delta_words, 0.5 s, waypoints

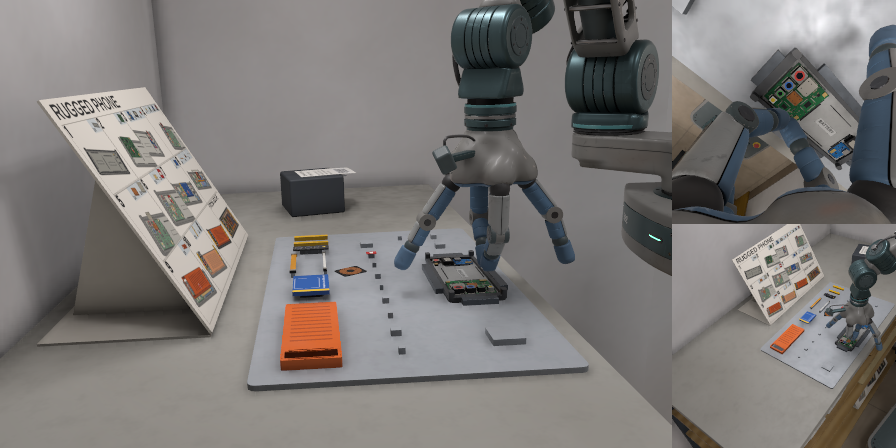R 178 237 751, 0 100 0, -4 0 100, 0, tips 0 -5 156, 105 0 153, 0 7 157, -97 0 155. Camera 286, -1 24 97, 100 4 0

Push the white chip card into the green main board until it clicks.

R down 16 near 2 tipaway 0 open 1t500526481i500500500m500462467r500500500
